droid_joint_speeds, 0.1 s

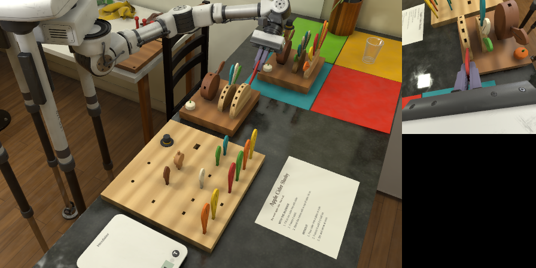R joints -50 93 78 59 44 109 90, 786 79 123, -29 -68 -67, -92 39 0, 5. Torso joints 690. Base. Camera 691 -1056 844, -6 73 -68, 99 10 2

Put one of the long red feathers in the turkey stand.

[0.00, 0.00, 0.00, 0.00, 0.00, 0.00, 0.00, 0.80, 0.000, 0.000, 0.000, 0.00]
